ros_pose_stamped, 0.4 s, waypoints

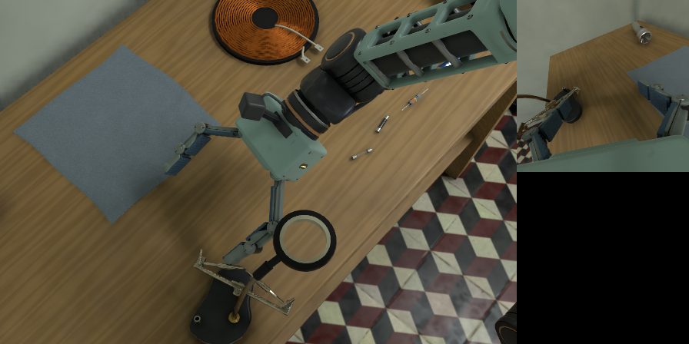R 624 229 58, 18 82 -54, 98 -21 0, 138. Camera 364 406 829, 29 -32 -90, -72 -69 2
pose: {position: {x: 0.6236, y: 0.2287, z: 0.0580}, orientation: {x: -0.682, y: -0.551, z: -0.374, w: 0.301}}
gripper: {position: 0.1380}

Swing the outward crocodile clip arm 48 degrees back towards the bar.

pose: {position: {x: 0.6263, y: 0.2220, z: 0.0591}, orientation: {x: -0.678, y: -0.553, z: -0.376, w: 0.305}}
